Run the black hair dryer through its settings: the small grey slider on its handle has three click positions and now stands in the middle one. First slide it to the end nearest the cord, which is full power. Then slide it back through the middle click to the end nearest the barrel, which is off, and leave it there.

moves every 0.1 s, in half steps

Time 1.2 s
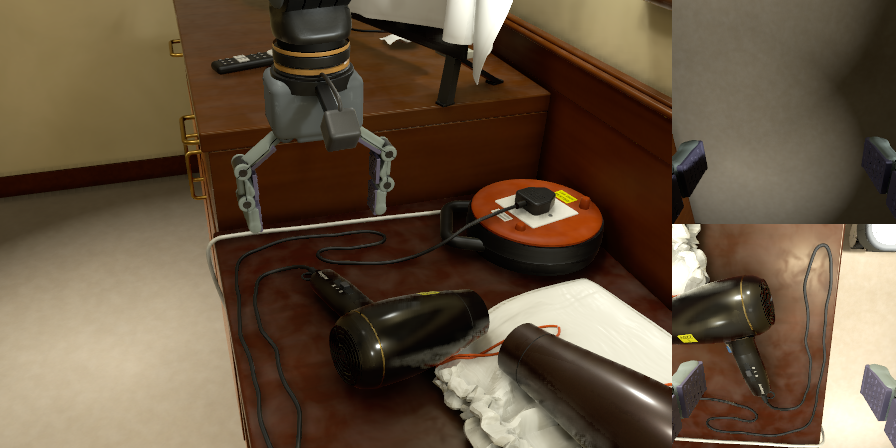C532 R494581382500600500403500477106e509471322 L306583386500600500403500476106e325532307

R500496496500500500460 L499498497
R507494505501498498460e503548469
R506494520502494496460e494618445
R506496537501490494460e475658441 L499498497
R508504562500486491460
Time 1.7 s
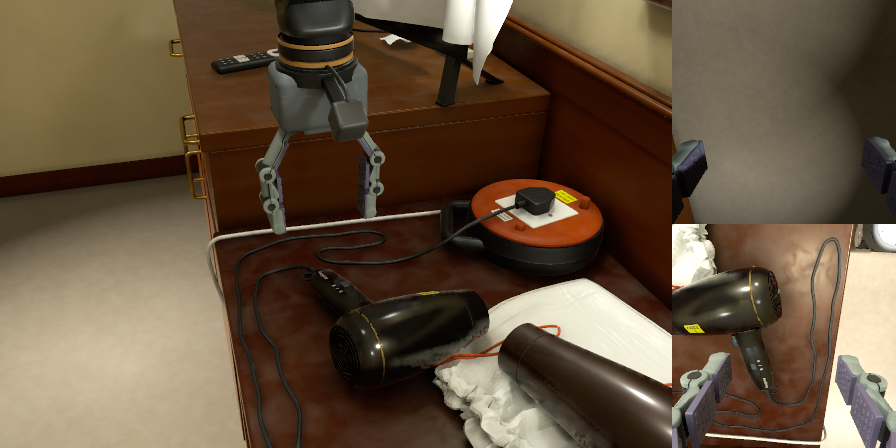C532 R496581386502600500404501473069e509483315 L306583386500600500403500477106e325532307

R508514586500482489460
R507530604499480487460
R504548606499478487460
R501564592500478485468
R501576572500478485500
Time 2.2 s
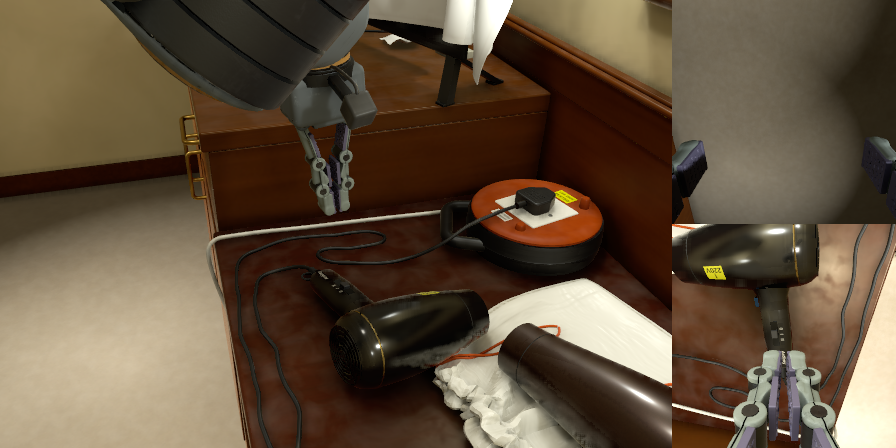C532 R498589405509600500408508461000e489515323 L306584387500600500403500476106e325532307

R501576548500480485500
R501566527499482487500
R501546513
hold
hold
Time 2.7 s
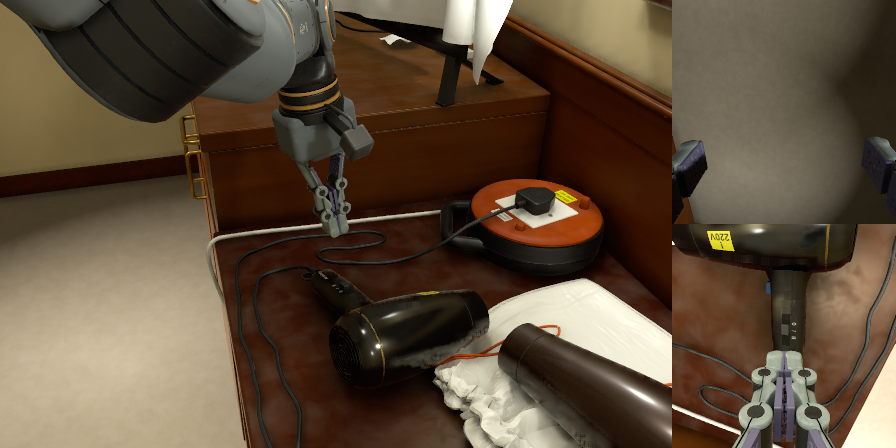C532 R498600411515599500413513452000e476520333 L306583386500600500403500476106e325532307

hold
hold
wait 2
R498496495
R498494495
hold
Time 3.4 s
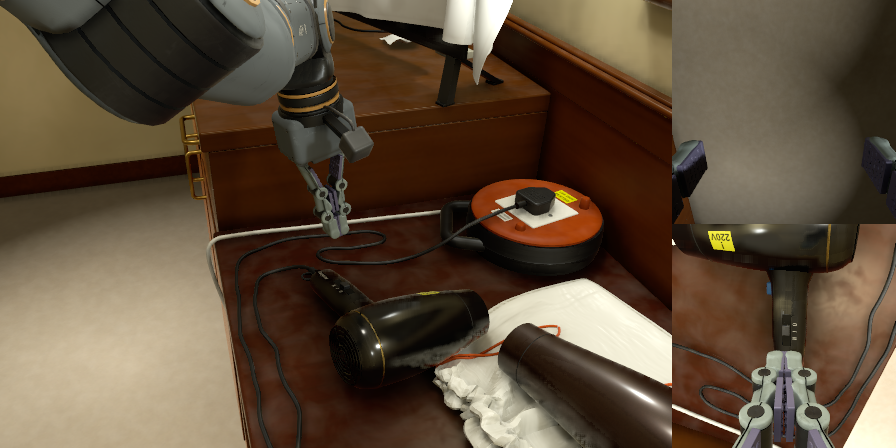C532 R498600411515599501413514452000e476520333 L306583386500600500403500477106e325532307

R498494495
hold
hold
hold
R499496497 L499500497
Re502506501 L499504497e498504504
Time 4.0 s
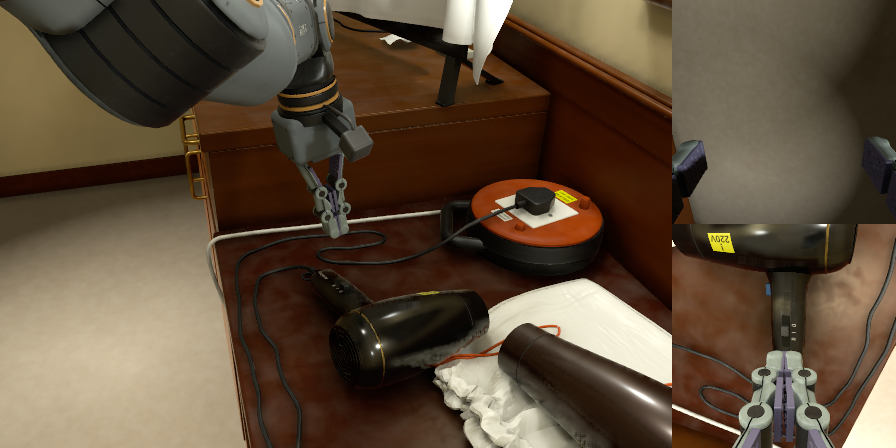C532 R498600410515599500413514452000e476520333 L306583386500600500403500477106e325532307

R499494497e505512498 L499514497e498514504
Re511522496 L499524497e498526504
Re516530494 L499534497e498534504
Re518536493 L499542497e498542504
Re520538494 L499546497e498546504
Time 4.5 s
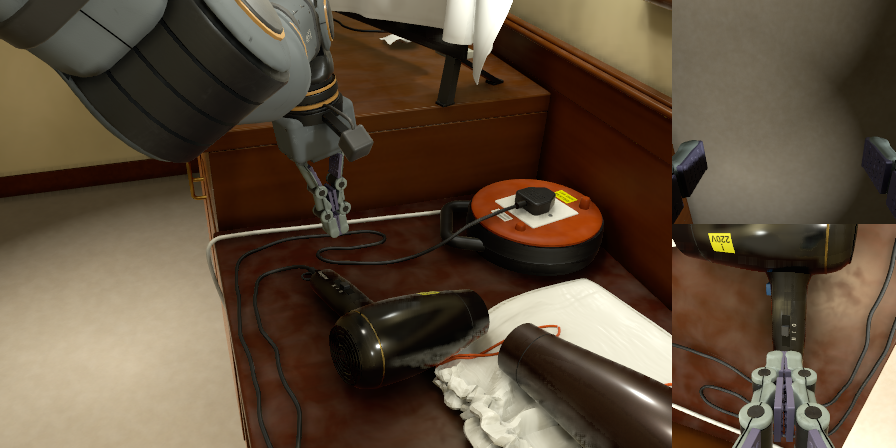C532 R498600410515599501413514452000e479524331 L306590386500600500403500476106e325537307

Re519538495 L499546497e498548504
R499498497e517534496 L499542497e498544504
Re514530497 L499536497e498538504
L499528497e498528504
R499498497 L499518497e498518504
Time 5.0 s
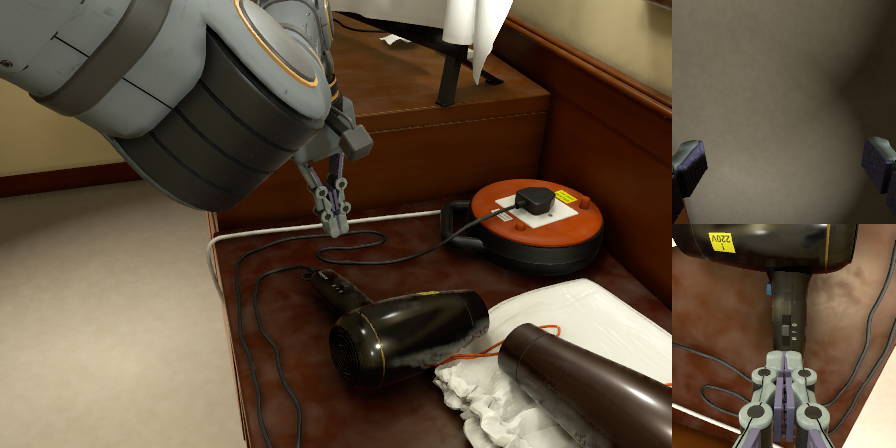C532 R498600410515599501413514452000e483531329 L306598386500600500403500476106e325546307

hold
hold
hold
hold
R500514500500498500500
R501538503
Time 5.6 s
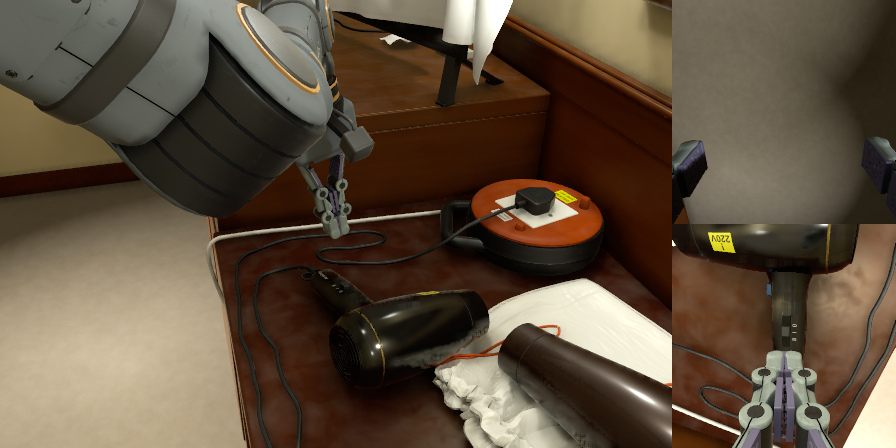C532 R499601410515599500413514452000e483532329 L306598386500600500403500476106e325547307

R502564505
R503576508500498500500
R503578508501498498500
R505570504
R504560500
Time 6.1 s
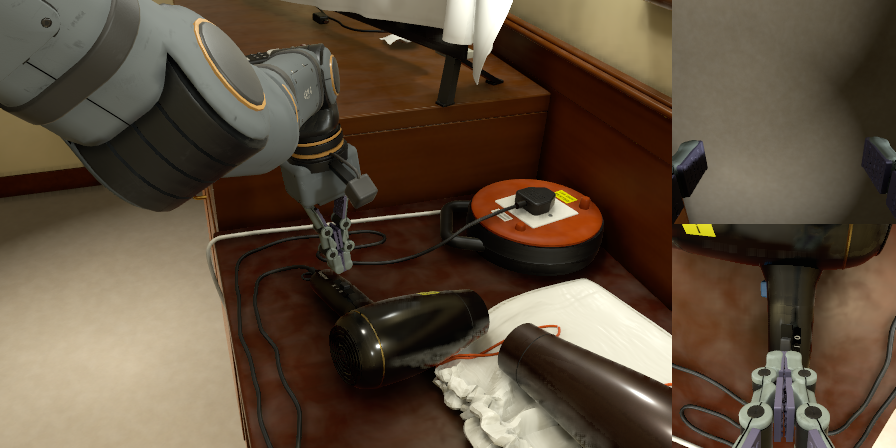C532 R500616412515599500414513451000e475534335 L306598386500600500403500477106e325547307

R504548495
R502536495
R503530493
R503524493
R504522491
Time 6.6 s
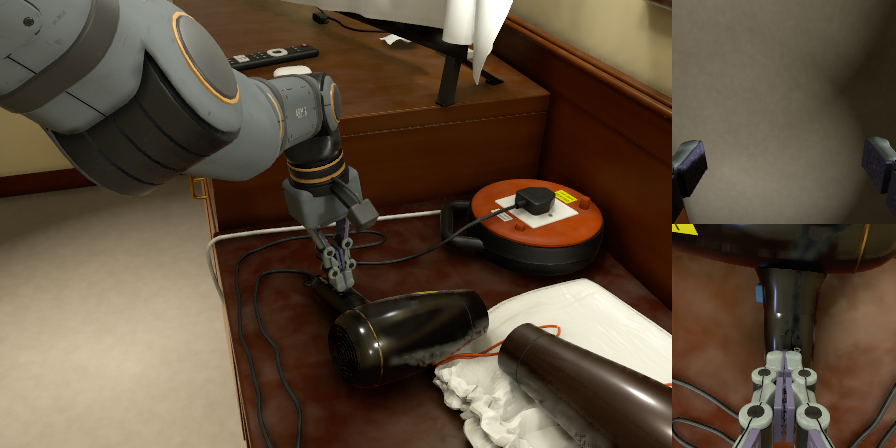C532 R500621413516599501414514451000e471534339 L305598386500600500403500476106e325547307

R503522493
R500524496 L502498501
R499528497
R497532501
R496532505
